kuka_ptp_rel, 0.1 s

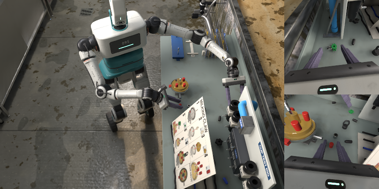R joints 52 1 -52 73 -117 59 -27, 543 188 28, 19 76 -62, 97 -24 0, 40. L joints 66 56 -59 52 -84 47 -32, 710 492 61, 73 -20 -65, -27 -96 0, 75. Torso joints 333. Base. Camera 1321 -347 1327, -58 21 -79, 40 91 -5

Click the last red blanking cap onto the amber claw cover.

; hold
